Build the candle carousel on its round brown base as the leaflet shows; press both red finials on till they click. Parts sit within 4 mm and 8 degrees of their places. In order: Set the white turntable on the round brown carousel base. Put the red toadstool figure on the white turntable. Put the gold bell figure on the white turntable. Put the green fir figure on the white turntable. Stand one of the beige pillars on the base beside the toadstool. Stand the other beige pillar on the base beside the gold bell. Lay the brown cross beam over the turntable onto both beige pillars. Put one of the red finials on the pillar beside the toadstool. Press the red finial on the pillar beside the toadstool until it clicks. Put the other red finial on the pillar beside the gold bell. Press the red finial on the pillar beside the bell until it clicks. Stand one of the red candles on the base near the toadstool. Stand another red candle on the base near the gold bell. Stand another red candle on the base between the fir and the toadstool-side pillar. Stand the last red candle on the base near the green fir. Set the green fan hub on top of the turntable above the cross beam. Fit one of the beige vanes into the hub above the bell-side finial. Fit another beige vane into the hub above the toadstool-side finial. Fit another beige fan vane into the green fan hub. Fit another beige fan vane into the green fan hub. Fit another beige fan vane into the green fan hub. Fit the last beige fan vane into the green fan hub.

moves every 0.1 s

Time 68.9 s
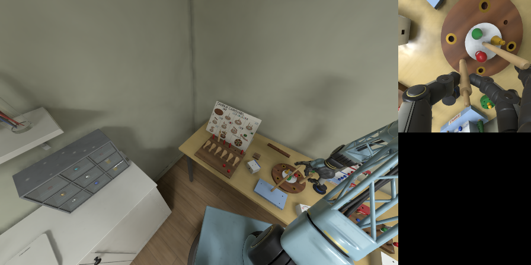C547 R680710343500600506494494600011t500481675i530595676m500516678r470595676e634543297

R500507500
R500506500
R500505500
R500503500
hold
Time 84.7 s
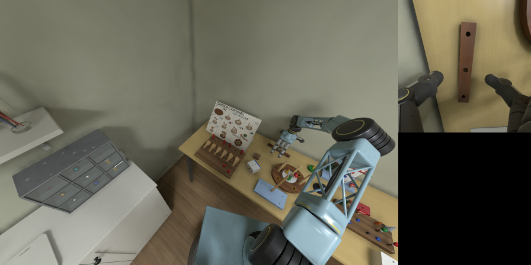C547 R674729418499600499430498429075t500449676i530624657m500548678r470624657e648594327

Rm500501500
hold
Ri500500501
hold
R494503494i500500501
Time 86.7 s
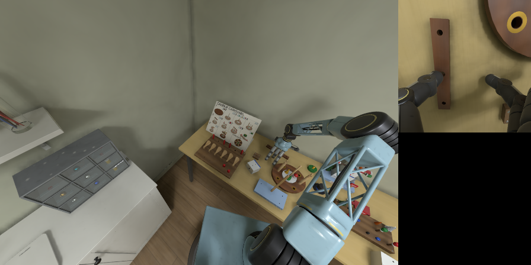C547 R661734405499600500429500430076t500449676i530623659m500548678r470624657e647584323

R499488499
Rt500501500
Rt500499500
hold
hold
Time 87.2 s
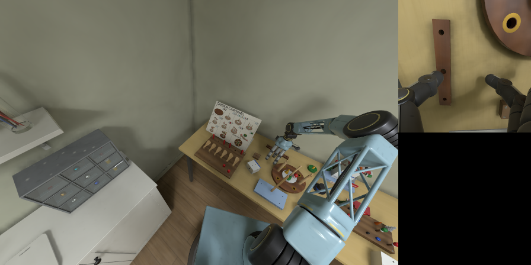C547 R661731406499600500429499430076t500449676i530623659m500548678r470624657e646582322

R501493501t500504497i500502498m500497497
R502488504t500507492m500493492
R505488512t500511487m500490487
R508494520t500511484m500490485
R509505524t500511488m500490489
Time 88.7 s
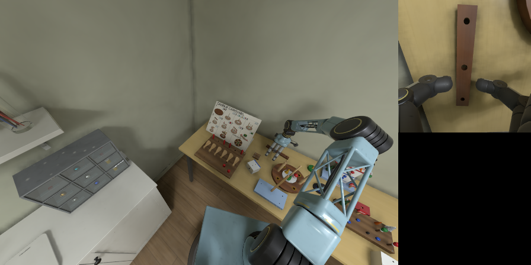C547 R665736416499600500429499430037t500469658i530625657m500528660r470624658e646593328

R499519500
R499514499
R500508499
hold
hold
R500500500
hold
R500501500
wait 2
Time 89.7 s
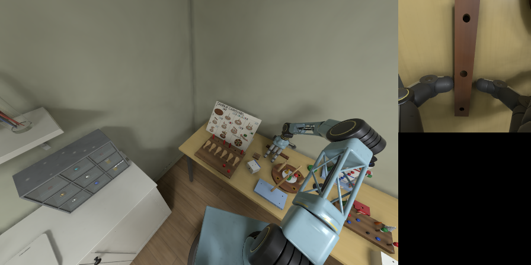C547 R665742416499600500429499430036t500470658i530625657m500528660r470623658e647597330

Rt500503500m500497500
Rt500504500m500495500
hold
Rt500504500m500495500
Rm500495500
Rt500503500
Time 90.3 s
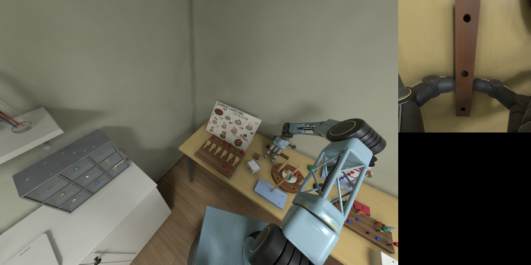C547 R665742416499600500429499430026t500473658i530625657m500522660r470623658e647597330

Rt500499499m500498499r500501499
Rt500503498i500495505m500493497r500498501
Rt500507496i500493506m500487493r500494505
R500501500t500508496i500493506m500486493r500492507
R500498500t500510496i500492506m500486493r500492506
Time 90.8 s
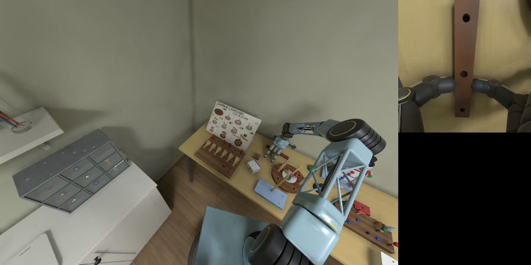C547 R665742416498600500429498430023t500474657i530619661m500520659r470618663e647598330

R500493500i500492506m500486494r500491506
R500487501i500492506r500492506
R500482500i500492505r500492505
R500484500i500492505r500492505
R500492500i500492505r500496503
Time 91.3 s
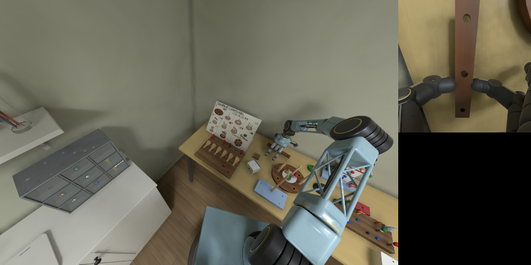C547 R665735416499600500429499430022t500475657i530607670m500520659r470605671e646593328

Ri500492505m500485493r500495503
Ri500492505
Ri500494503r500501499
R500495500
R500488499500501500500
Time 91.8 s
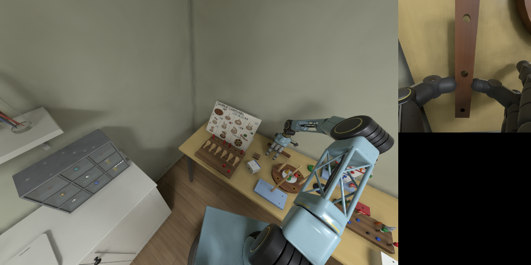C547 R665734416499600500429499430022t500475657i530598675m500520659r470601675e646592328

R499475497500507500500i500498501
R497462493500517500500
R495457490500526500500
R493462487499533500500
R492470485499537501500
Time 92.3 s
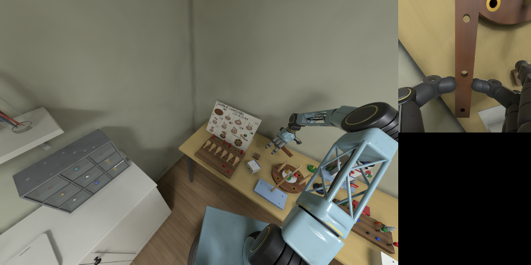C547 R663716412499600501406499465022t500475657i530596676m500520659r470602674e641576324

R492474484499538501500
R491475481499538500500
R490477480499538500500
R490479479499538501500
R493480477499538501500
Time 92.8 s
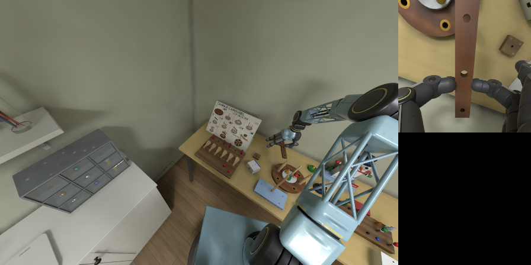C547 R659704402499600501404499528022t500475657i530596676m500520659r470602674e630558320

R496482475499538501500
R497483473499538500500
R500485472499538500500
R502486471500538501500
R505488471500538501500
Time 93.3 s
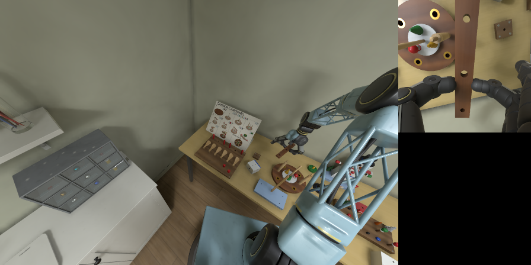C547 R658696388499600501445498584022t500475657i530596676m500520659r470602674e620545315

R506490471499538501500
R506491471499538501500
R508493471499538501500
R510493470500538500500
R510494470500538500500
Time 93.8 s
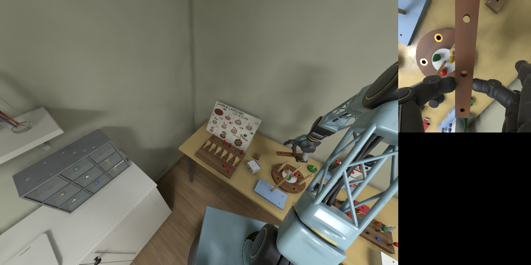C547 R662691373499600502513498599022t500475657i530596676m500520659r470602674e613537311

R510494468499537500500
R513495464499536501500
R514498463500530501500
R512503466500520500500
R508508476500510500500
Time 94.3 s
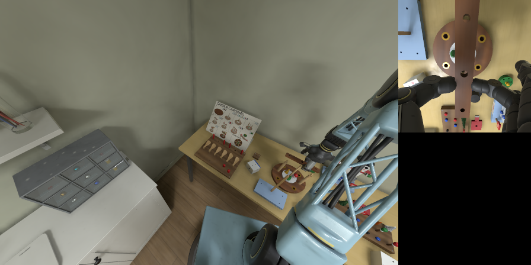C547 R668690355499600503565498576022t500475657i530596676m500520659r470602674e611533306

R504511489
R501510497499500500500
hold
hold
hold
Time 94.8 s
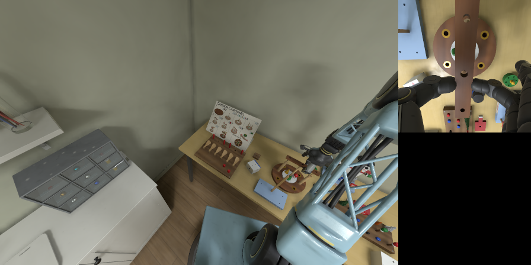C547 R670694352499600502567499574022t500475657i530596676m500520659r470602674e613534306

R500500500
R500502501
R501504501
R501506501
R501507501
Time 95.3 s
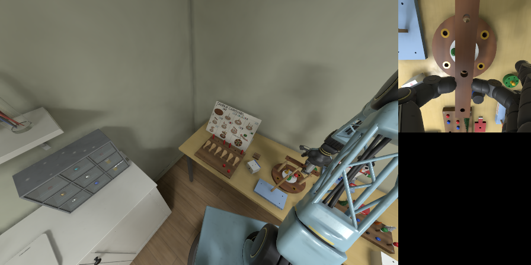C547 R670696352499600502567499574022t500475657i530596676m500520659r470602674e613535307

R500508500
R500509500
R500510499501500501500
R500508500
R500507499
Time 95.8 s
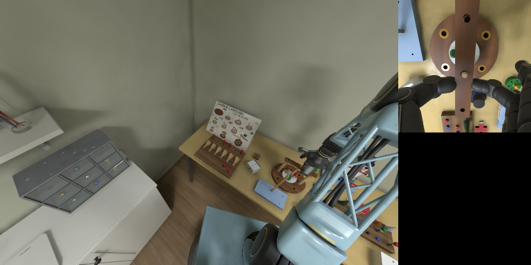C547 R670700353498600503567499574022t500475657i530596676m500520659r470602674e616538309

R499506500
R500507500
R500509500
R500510500
R499509500
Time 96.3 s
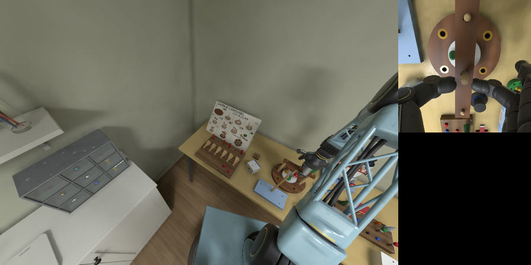C547 R670705352498600503567499574022t500475657i530596676m500520659r470602674e619540310

R500505500
R500502500
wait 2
Rt500506501i500501499m500488497r500503498
Rt500493512i500508495m500504511r500509494
Rt500464523i500516491m500536522r500516489
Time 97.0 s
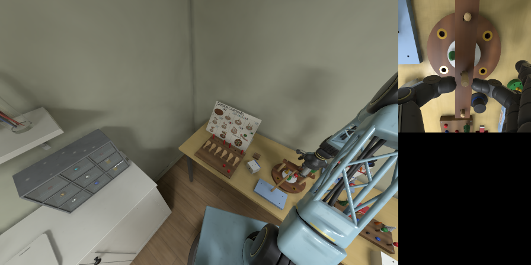C547 R670705353499600503567499574023t500474660i530597675m500521662r470602674e619541311

Rt500444519i500517490m500563518
Rt500444510i500516489m500563508r500519485
Rt500462499i500515489r500511491
Ri500512491r500505496
Rt500491497r500503497
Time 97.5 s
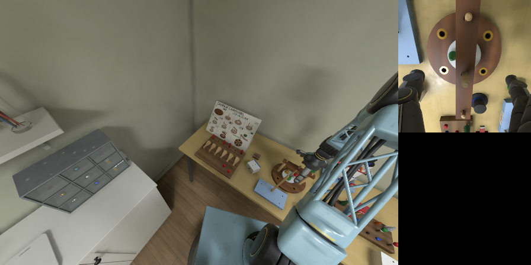C547 R670706352499600503567499574152t500413678i530623659m500589679r470623659e619541311

Rr500502498
R500498500t500499498m500497499
R500495500t500505499m500494499
R500489500t500509499m500491499
R499482500t500510500m500490500
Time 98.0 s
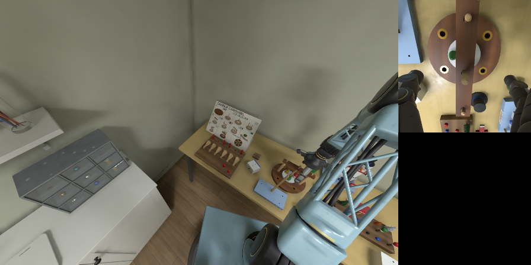C547 R670704352499600503567499574146t500414676i530623659m500583678r470624657e618540310

R496478500499501500500t500510500m500490500
R491478501499502500500t500508500m500489500
R484479503500504500500t500507500m500489500
R477482504500506500500t500506500m500489500
R470486506500509500500t500506499m500489500
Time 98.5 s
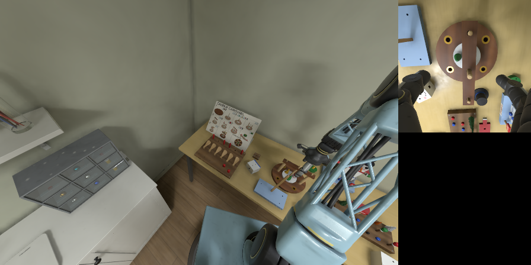C547 R664693354499600503571499570118t500426676i530623659m500567678r470624657e609532307

R463491508500512500500t500507499m500488500
R459496508499515500500t500508499m500488500
R458499509499517499500t500508500m500488500
R457503509500518499500t500509500m500488500
R457504509500518500500t500509500m500488500
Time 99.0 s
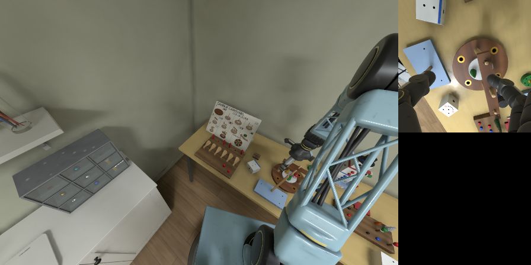C547 R645690357501600502586498550094t500435676i530623659m500552678r470624657e593528310

R458505509500518500500t500509500m500488500
R458507510500518500500t500510500m500488500
R457508509500518500500t500510500m500488500
R458508509499518500500t500510500m500488500
R458508509499518500500t500510500m500495500
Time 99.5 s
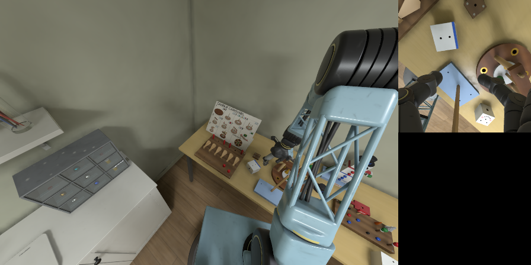C547 R623694362502600502598498519064t500448676i530623659m500535678r470624657e577527316

R459509509500518500500t500511500m500495500
R459510509500518500500t500512500
R459511508500518500500t500512500
R458512509500518500500t500512500
R459512509500518500500t500502499i500501499m500496499
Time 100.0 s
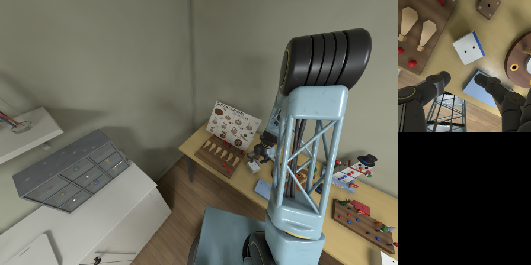C547 R599700367503600500598497481041t500464676i530623659m500528678r470624657e561530322

R460512509500517500500t500505498i500499501m500488497r500495504
R460514509499517500500t500502500i500502498m500500501r500500499
R459514509499515500500t500501500i500502498m500501500r500501499
R460515508500512500500t500507499i500500499m500495498r500499501
R461515508500509500500t500503500i500503497m500503500r500502499
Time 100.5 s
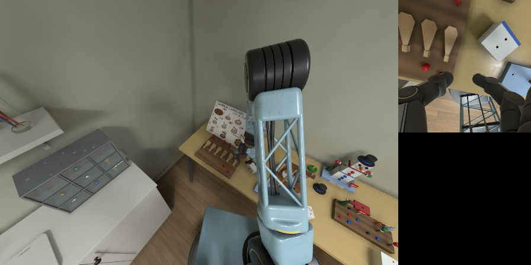C547 R579706371503600499590497456034t500467675i530622659m500525678r470624657e543536327

R461516508500506500500t500502501m500504501
R461516508t500500501i500503497
R462518508i500503497
R466518507i500505496
R471518506i500505496
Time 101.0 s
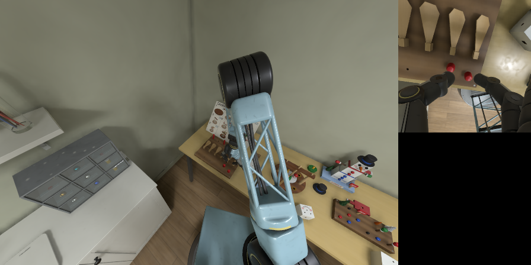C547 R557716376503600498586496449034t500470676i530620661m500527678r470625657e529544332

R479516504
R488515502i500503497
R495512501
R499509500
R500505500
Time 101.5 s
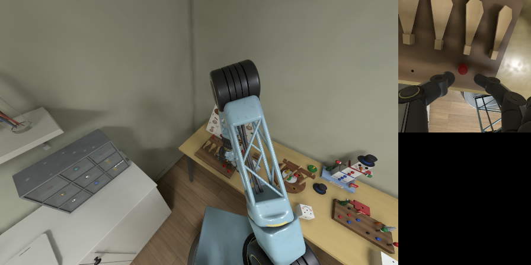C547 R551723377503600498586496449034t500470676i530624657m500527678r470625657e526549336

R500502500
hold
hold
R500509501
R500518501
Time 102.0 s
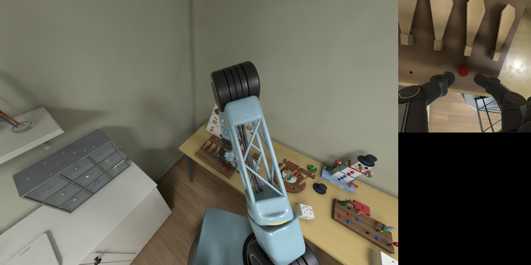C547 R551725377503600499586497449034t500470676i530625657m500527678r470625657e527550337

R500520501
R500514501
R500507500501500501500
hold
hold
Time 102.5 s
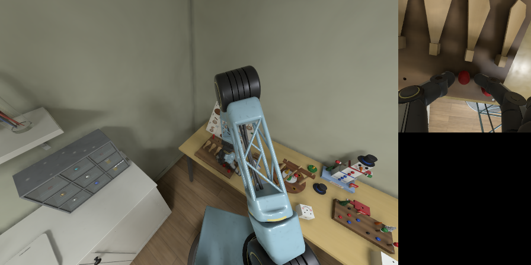C547 R551732377502600499586498449034t500470676i530625657m500527678r470625657e530554341

hold
Rt500501500m500498500
Rt500505500m500495500
hold
Rm500495500
